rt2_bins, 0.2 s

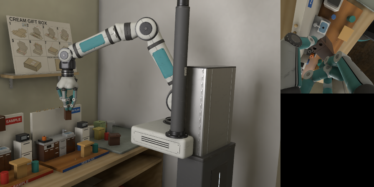R 518 296 260, -1 0 -100, -94 35 1, 37, tips 0 -47 146, -13 4 121, 8 14 150, -8 14 150, 20 7 93. Base. Camera -687 1110 534, 66 -74 -14, -74 -67 3

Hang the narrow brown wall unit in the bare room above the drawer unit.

0 139 151 136 127 129 173 221 128 128 128 128 128 128 128 128 128 128 128 128 128 128 128 128 128 128
